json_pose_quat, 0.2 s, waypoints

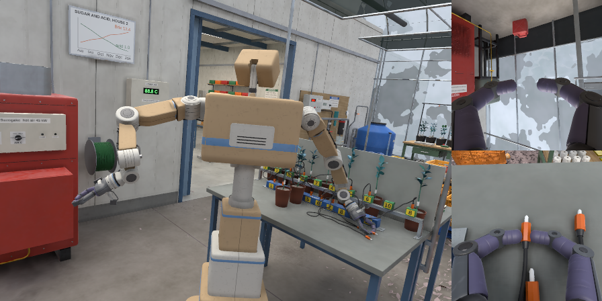R -20 -682 2, -69 -44 -57, -54 84 -1, 8, tips 0 -13 128, 0 11 130. L -276 680 169, -18 84 -51, -98 -21 0, 25, tips 0 21 130, 0 -20 131. Base. Camera -1376 177 625, 98 -6 -18, -4 -100 9
{"right": {"position": [-0.020, -0.682, 0.002], "rotation": [0.442, 0.246, -0.852, 0.132], "gripper": 0.008, "thumb": [0.000, -0.013, 0.128], "index": [0.000, 0.011, 0.130]}, "left": {"position": [-0.276, 0.680, 0.169], "rotation": [0.311, -0.675, 0.546, 0.388], "gripper": 0.025, "thumb": [0.000, 0.021, 0.130], "index": [0.000, -0.020, 0.131]}, "base": [0.000, 0.000, 0.000]}

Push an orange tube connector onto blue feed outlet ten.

{"right": {"position": [-0.021, -0.683, 0.008], "gripper": 0.000, "thumb": [0.000, 0.000, 0.121], "index": [0.000, -0.011, 0.115]}, "left": {"position": [-0.276, 0.680, 0.170], "thumb": [0.000, 0.021, 0.131], "index": [0.000, -0.021, 0.131]}}
